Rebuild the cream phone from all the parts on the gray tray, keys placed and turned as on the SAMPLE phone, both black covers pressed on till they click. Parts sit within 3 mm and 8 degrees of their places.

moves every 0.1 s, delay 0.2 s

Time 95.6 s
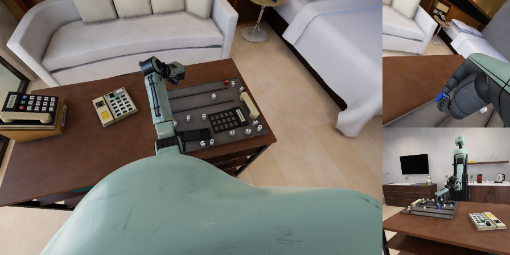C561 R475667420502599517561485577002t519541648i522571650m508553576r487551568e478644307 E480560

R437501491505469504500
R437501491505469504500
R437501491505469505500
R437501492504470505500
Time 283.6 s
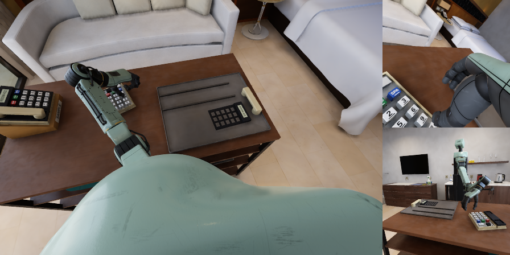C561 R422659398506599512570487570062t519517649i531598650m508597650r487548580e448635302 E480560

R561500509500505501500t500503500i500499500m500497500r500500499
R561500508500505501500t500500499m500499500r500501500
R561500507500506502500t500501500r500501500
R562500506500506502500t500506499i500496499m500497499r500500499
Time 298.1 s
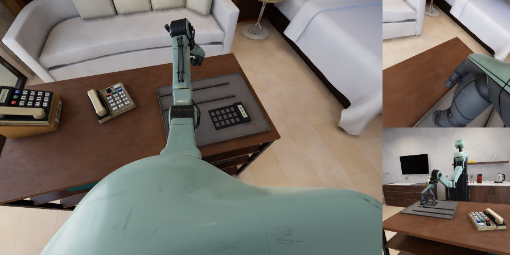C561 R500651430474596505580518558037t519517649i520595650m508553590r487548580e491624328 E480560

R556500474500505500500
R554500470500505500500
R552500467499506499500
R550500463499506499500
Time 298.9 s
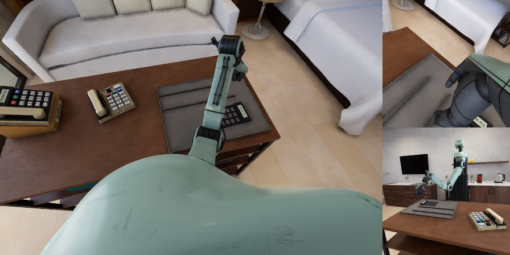C561 R547650402477597509588517544037t519517649i520595650m508553590r487548580e513637313 E480560

R533513451499508499500
R525522457500508498500
R517528466500507495500
R508529479502505491500
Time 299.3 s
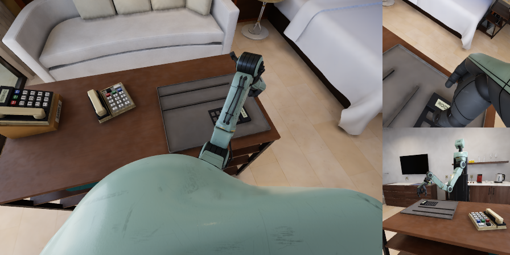C561 R563654381479597513593516532037t519517649i520595650m508553590r487548580e518646300 E480560

R502526490503503488500
R499521496502501489500
R498516498502501492500
R499509499
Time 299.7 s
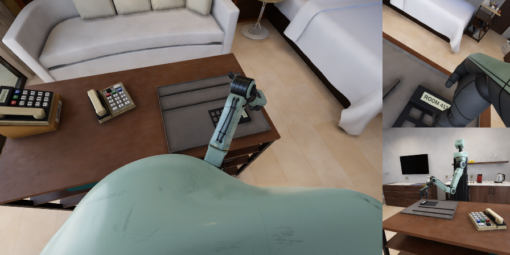C561 R567666372493598516596502527037t519517649i520595650m508553590r487548580e513655286 E480560

R500503500500500499500
hold
hold
R500510502
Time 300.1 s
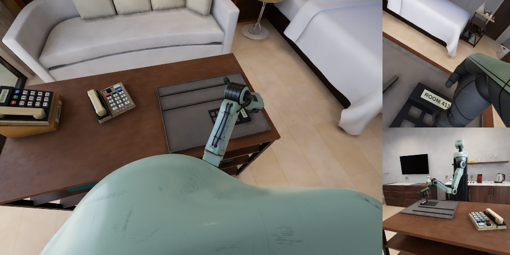C561 R567670372498598518597497526037t519517649i520595650m508553590r487548580e509657282 E480560

R500519504
R499518504
R499513503
R499507501
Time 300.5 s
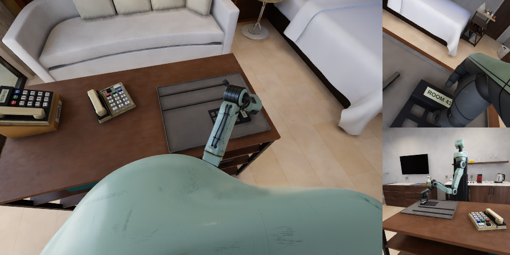C561 R567675373498598517596498526037t519517649i520595650m508553590r487548580e509658281 E480560

hold
hold
Rt500501500i500498500
Rt500505500i500495500
Rt500508500i500492500
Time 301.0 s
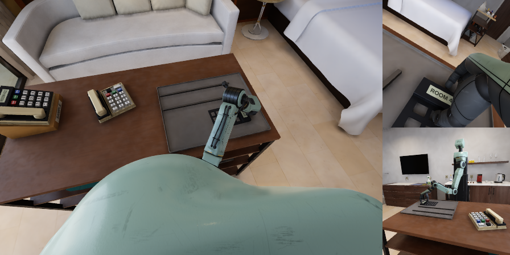C561 R567677374498598517596498526037t519518649i520595650m508553590r487548580e508658280 E480560

Rt500511500i500490500
Rt500511500i500495500
Rt500504500i500501500
Rt501504499i501494499m500500499r500500499
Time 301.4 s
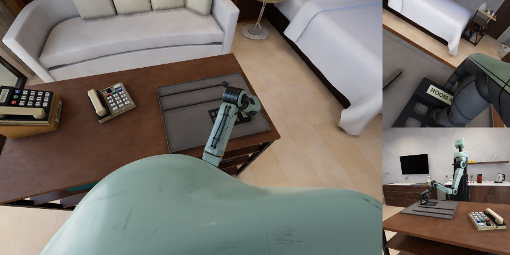C561 R567677374497598517596498526029t519522649i520588650m508553589r487548580e509658280 E480560

R501503500t501511497i502486497m500500496r500500496
Rt501518496i502480496
Rm500500496r500500496
R500502500t501518497i502482496m500500496r500500497
R500501500m500500496r500500497
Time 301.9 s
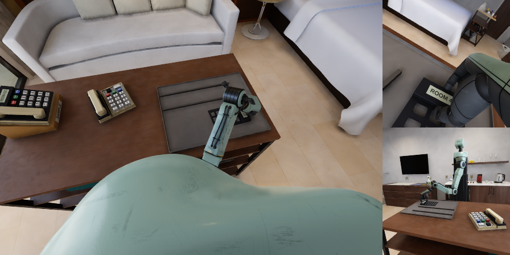C561 R567677374498598518596498526023t520526648i520584650m508553586r487549576e508658280 E480560

R500500500m500500496r500500497
R500499500i503482496m500500496r500501497
R500495500
R500487499502499502500t501512498i502487498m500500497r500501497
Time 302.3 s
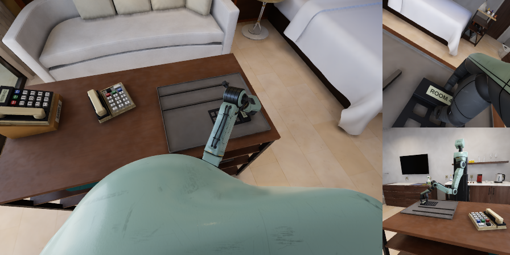C561 R567677374497598517596498526023t520527649i520584650m508553581r487549573e509658281 E480560

R501478500503499505500t500507499i501493499m500501497r500501497
R501469503505498510500t500508498i500492498
R500463508507495514500t500511498i501490498r500502498
R494461523505490510500t501513497i502488497
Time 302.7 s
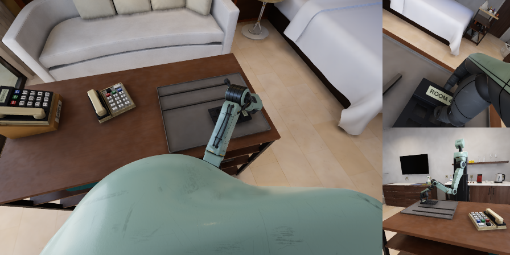C561 R567671374494598520596501527024t520526649i520584650m508553577r487550569e510657282 E480560

R486462538501486504500t502515497i502486497
R477471549500483501500t502517496i502484496
R472482553500480500500t502519496i502483496
R468491552501480499500
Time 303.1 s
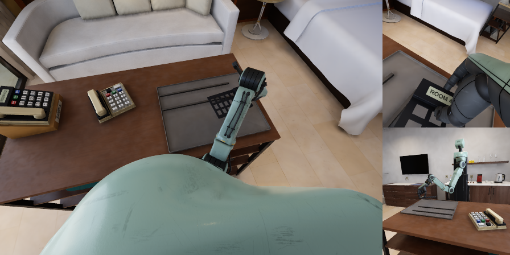C561 R563655384478594524591511541024t519526648i520583650m508554576r487552567e518650293 E480560

R464496551501480500500
R460499548501481500500
R457500546501481500500
R453501543502482500500
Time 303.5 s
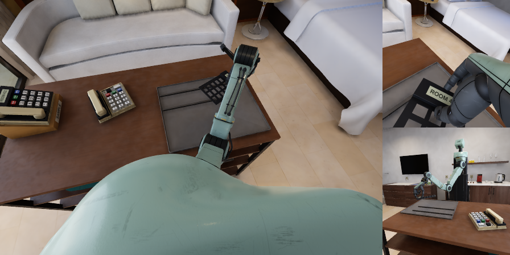C561 R549650407472595516574511566023t519526648i520583650m508554576r487552567e518640308 E480560

R451500539502482500500
R448500535501483500500
R446499533501483500500
R444500529502483500500
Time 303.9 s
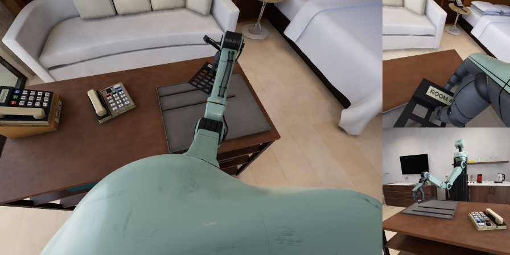C561 R529650427469595507552511585023t519526648i520583650m508554576r487552567e514630319 E480560

R442500525502484500500
R440501521501485501500
R439500517501485501500
R438500513501485500500
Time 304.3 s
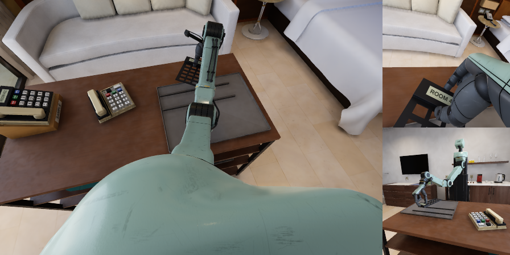C561 R504650440468595499528510595023t519526648i520583650m508554576r487552567e506620329 E480560

R438500510501486500500
R437500506501486500500
R437500501501486500500
R436501497501487501500
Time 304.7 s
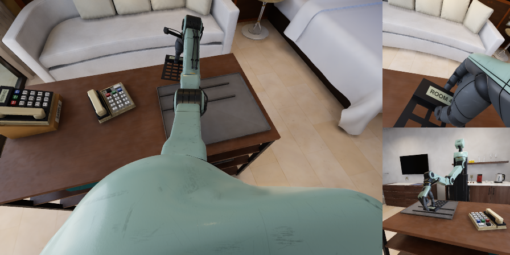C561 R477650446469595492505510599023t519526648i520583650m508554576r487552567e496610336 E480560

R437501493501487501500
R438500490501488500500
R439500486501488500500
R440500482501488501500
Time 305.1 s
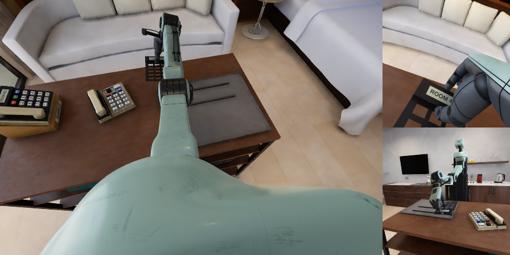C561 R449650446471595486484509598023t519526648i520583650m508554576r487552567e484603339 E480560

R441500478500489501500
R443500474500489500500
R445500471500489500500
R447500468500490501500
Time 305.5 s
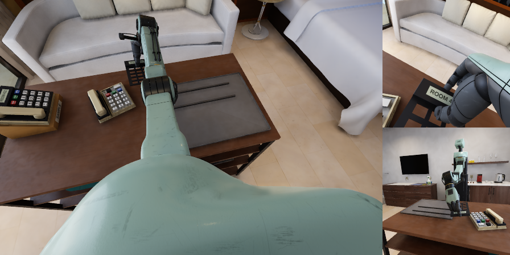C561 R422650438473595482467508594023t519526648i520583650m508554576r487552567e471601338 E480560

R450500466500491501500
R457507466502492500500t503518496
R465513469504493499500
R478520478508496498500
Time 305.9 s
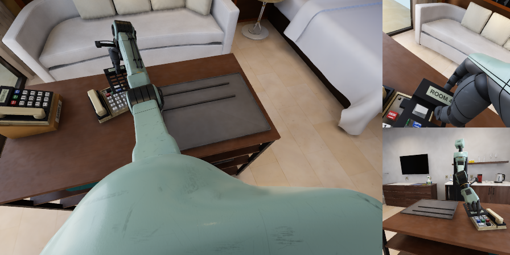C561 R398650424477595479452508588023t519526648i520583650m508554576r487552567e460606332 E480560

R489521488512499498500
R497519494510500498500
R500514498507500499500
R500508500
